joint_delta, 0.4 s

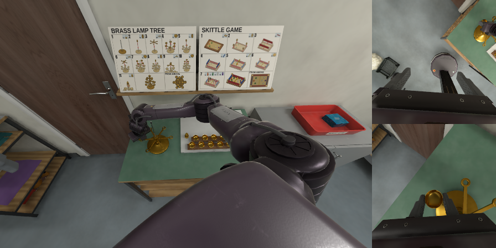R joints 66 23 -86 68 -53 -31 117, 631 -97 104, 41 4 -91, 9 -100 0, 40. L joints 162 38 -136 111 -81 50 144, 416 233 503, 0 0 -100, 0 -100 0, 110. Torso joints 846. Base. Head -39 50. Camera 117 -47 752, 50 -40 -77, -62 -78 0

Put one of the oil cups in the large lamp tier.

R494496497492510501492512 B500500500
